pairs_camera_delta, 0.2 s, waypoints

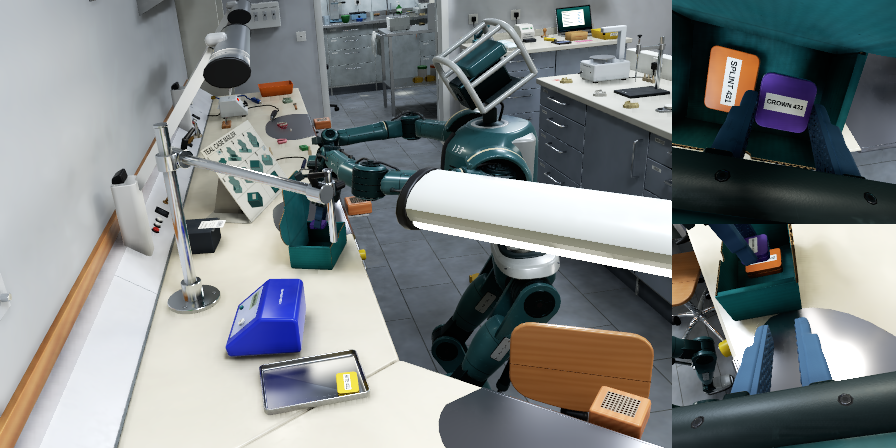R -51 -121 2097, -14 82 -55, -98 -2 22, 20. L -48 -10 1934, -16 89 43, 25 -39 89, 44. Base. Camera 1715, -8 -92 -39

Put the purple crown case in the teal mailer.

R: position x=+0 y=+0 z=+0 | L: position x=+4 y=+27 z=+18 rotation rx=+0.0 ry=-0.4 rz=-0.2 grip=-8 | base forward=+0 left=+0 turn_left=+0.0
